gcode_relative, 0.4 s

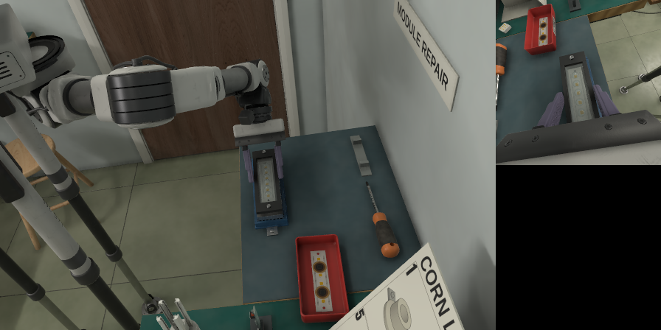R 582 -243 59, -26 -58 -77, -92 40 0, 55. Camera 358 -880 759, 20 69 -70, 89 -43 -16

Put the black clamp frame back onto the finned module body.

G91 G1 X-0.3 Y0.9 Z-4.0 A0.0 B0.0 C0.0 S49.5
